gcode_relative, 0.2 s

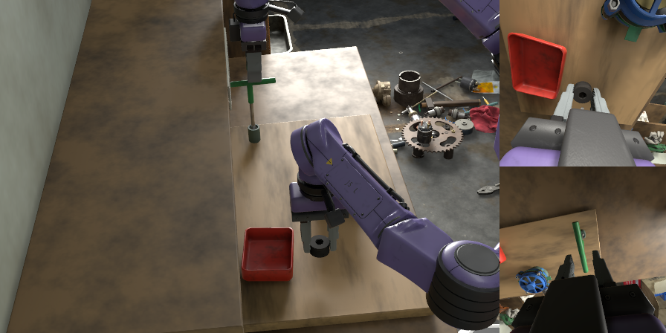R 606 -286 198, 4 -1 -100, 7 -100 1, 37. L 495 101 74, 0 0 -100, -100 -5 0, 35. Base. Camera 538 1027 982, 6 -78 -62, -100 -1 -7

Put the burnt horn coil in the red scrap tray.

T1 G91 G1 X-35.9 Y-3.2 Z9.5 A0.2 B0.9 C0.0 S37.1
T2 G91 G1 X29.8 Y-3.9 Z8.4 A0.0 B0.0 C0.0 S0.0
